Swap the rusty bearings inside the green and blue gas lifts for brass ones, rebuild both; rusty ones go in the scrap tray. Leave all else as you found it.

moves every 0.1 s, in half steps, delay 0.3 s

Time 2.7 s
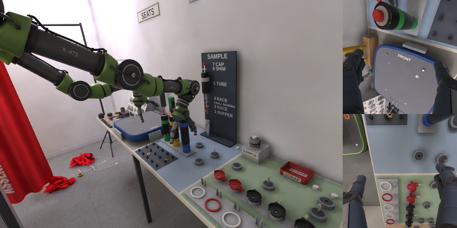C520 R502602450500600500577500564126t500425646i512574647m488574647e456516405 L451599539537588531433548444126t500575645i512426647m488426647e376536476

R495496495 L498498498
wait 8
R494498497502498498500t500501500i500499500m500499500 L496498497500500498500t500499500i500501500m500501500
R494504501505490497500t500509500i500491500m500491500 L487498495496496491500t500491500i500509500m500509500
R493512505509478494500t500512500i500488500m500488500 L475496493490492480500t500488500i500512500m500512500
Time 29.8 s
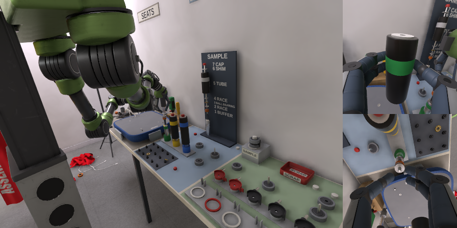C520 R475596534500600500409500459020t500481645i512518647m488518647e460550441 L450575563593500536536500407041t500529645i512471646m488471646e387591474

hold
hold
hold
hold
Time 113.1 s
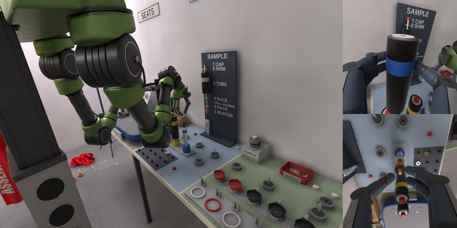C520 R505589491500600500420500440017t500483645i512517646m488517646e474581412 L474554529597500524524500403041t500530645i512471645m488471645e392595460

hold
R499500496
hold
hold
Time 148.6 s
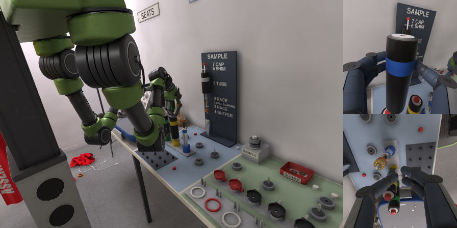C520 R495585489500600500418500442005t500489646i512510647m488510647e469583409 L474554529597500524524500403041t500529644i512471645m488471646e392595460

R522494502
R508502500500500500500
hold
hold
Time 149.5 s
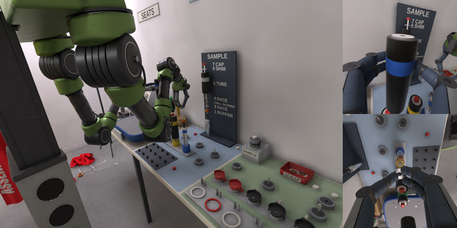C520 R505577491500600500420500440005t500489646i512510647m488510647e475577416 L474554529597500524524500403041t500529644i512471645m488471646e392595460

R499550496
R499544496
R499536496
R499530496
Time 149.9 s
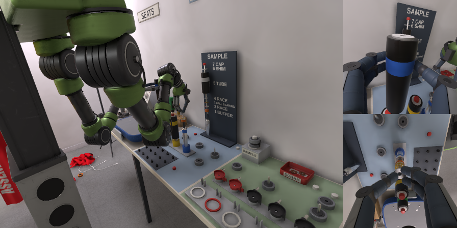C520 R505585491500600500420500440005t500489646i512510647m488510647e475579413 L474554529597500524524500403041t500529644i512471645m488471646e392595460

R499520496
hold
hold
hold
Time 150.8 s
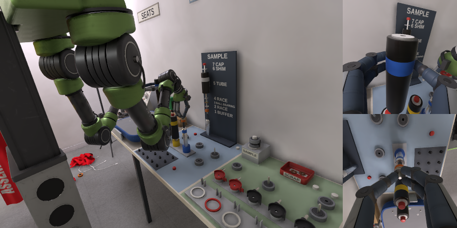C520 R505592491500600500420500440005t500489646i512510647m488511647e474582409 L474554529597500524524500403041t500529644i512471645m488471646e392595460

R501496496t500490501m500509501
R499490496t500495501
R499482496i500502500m500502500
R499472496
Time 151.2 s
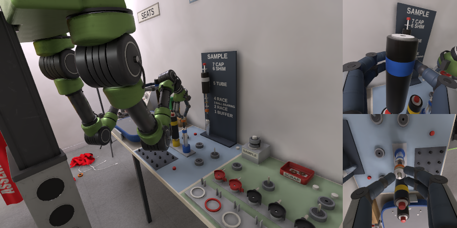C520 R505592491500600500420500440018t500481645i512517646m488517646e474582409 L474554529597500524524500403041t500529644i512471645m488471646e392595460

R501460496
R499450496 L501496494
R491456486 L512496480
R477472471 L528496459
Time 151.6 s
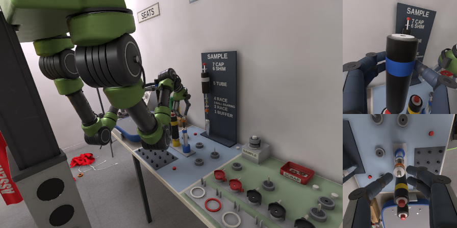C520 R505589491500600500420500440025t500478646i512520647m488520646e474582410 L474554529597500524524500403041t500529644i512471645m488471646e392595460

R461504450500502500500 L550496432
R449534429500506500500 L566496411
R441562417500508500500 L577496397
R442578411500510500500 L580496391
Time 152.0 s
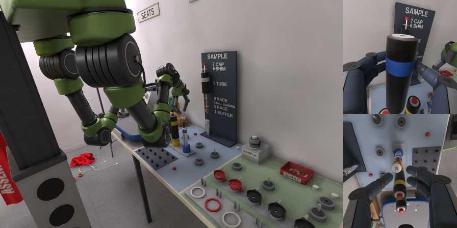C520 R504584490500600500420500440025t500478646i512520647m488520646e474580412 L475554527597500524524500403041t500529644i512471645m488471646e392595458

R444590414500512500500 L581498389
R451598417500514500500 L580498391
R456606422500514502500 L577500397
R464612426498512502500 L569504406
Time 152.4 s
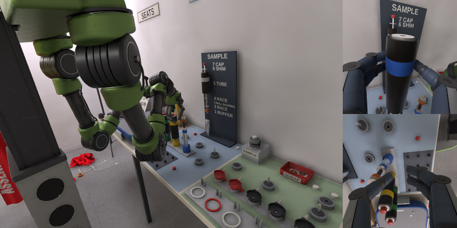C520 R494593477501600501417501444025t500478646i512520647m488520646e469588400 L489554510597500524524500403041t500529644i512471645m488471646e392596450

R469616429500512500500 L553516429
R476620434500510500500 L534528454
R485620442500510500500 L515526476
R491616451
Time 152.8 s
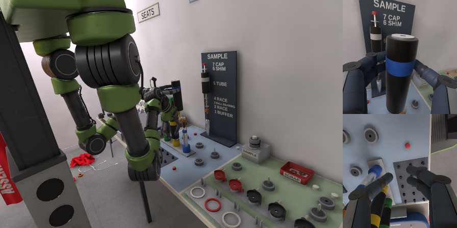C520 R487610464500600500413500450025t500478646i512520647m488520646e464594382 L501555495597500524524500403041t500529644i512471645m488471646e391597445

R499598465
R500576478
R500546488
hold
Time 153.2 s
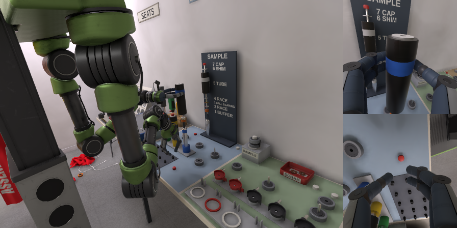C520 R485629456500600500411500455025t500478646i512520647m488520646e462597366 L504559491597500524524500403041t500529644i512471645m488471646e389597442

hold
hold
hold
hold
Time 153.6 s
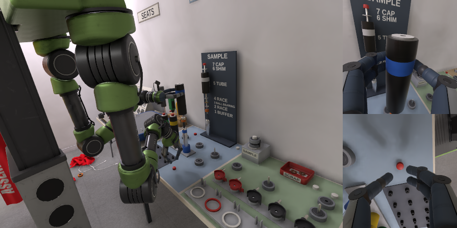C520 R485637454500600500411500455025t500478646i512520647m488520646e462597361 L504559491597500524524500403041t500529644i512471645m488471646e389597442

hold
hold
R498498500
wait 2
R498516500t500502500i500499500m500499500 L500510498
R498532500t500506498i500496499m500497499 L500522500502500500500
R498546500t500502500i500499500m500499500 L500536500
R498550500t500505498i500496499m500496499 L500542500
R498546498t500500501i500499500m500500501 L498544500
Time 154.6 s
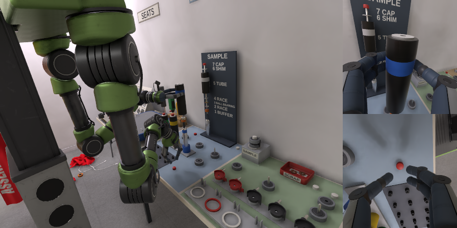C520 R485638454500600500411500455023t500479646i512520646m488520646e462597361 L504560491597500524524500403041t500529644i512471645m488471646e389597442

R498538498t500504499i500496499m500497499 L498546498
R498524498t500498501i500501501m500500501 L498556498
R498512498i500501501 L498570498
L498586498
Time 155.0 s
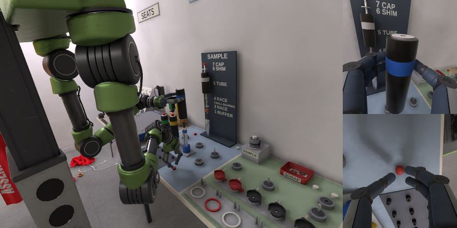C520 R485646454500600500411500455017t500483645i512517646m488517646e462597360 L505567491597500524524501403041t500529644i512471645m488471646e387597441

L498598498
L496606497
L496608497
L496602497
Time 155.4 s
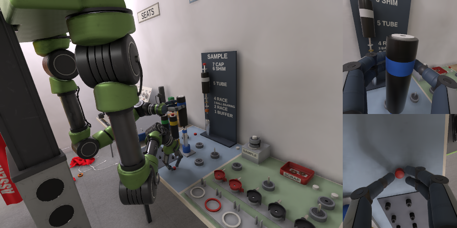C520 R485649454500600500411500455018t500482645i512517647m488517647e462597360 L505578491597500524524501403041t500529644i512471645m488471646e384597438

L498592498
L498572498
L498552498
L498536498
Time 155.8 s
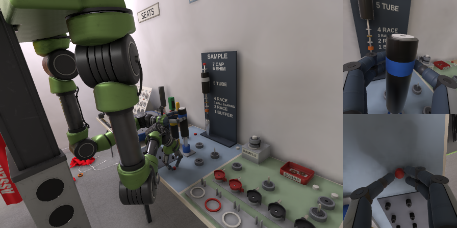C520 R485649454500600500411500455018t500482645i512517647m488517647e462597360 L504596491597500524524501403041t500529644i512471645m488471646e382597436

L498526498
L498518498
hold
hold
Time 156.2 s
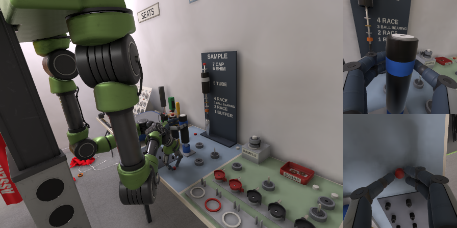C520 R485649454500600500411500455018t500482645i512517647m488517647e462597360 L504605491597500524524501403041t500529644i512471645m488471646e383597437

hold
Rt500504500i500495500m500495500
Rt500505500m500494500
R500500498i500494500m500494500
Rt500505500i500494500m500494500
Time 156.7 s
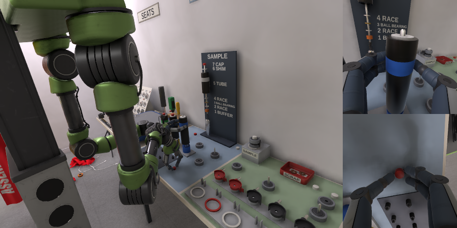C520 R485649454500600500411500455018t500482645i512517647m488517647e462597360 L504607491597500524524501403041t500529644i512471645m488471646e383597437

Rt500505500i500494500m500494500
Rt500505500i500494500m500494500
Rt500501499i500498499m500498499
R500500500t500506497i500495497m500495497
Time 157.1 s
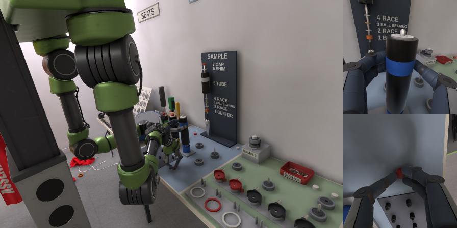C520 R485649454500600500411500455007t500487645i512511647m488511647e462597360 L504607491597500524524501403041t500529644i512471645m488471646e383597437

hold
Ri500495498m500495498
Rt500506498i500495498m500495498
R498498498t500504498i500496498
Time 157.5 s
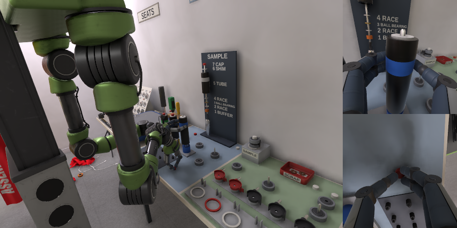C520 R485648454500600500411500455003t500488645i512509647m488508647e462597360 L504607491597500524524501403041t500529644i512471645m488471646e383597437

R498494498t500505498
R498486498
R498474498t500507497i500494497m500494497
R498460498
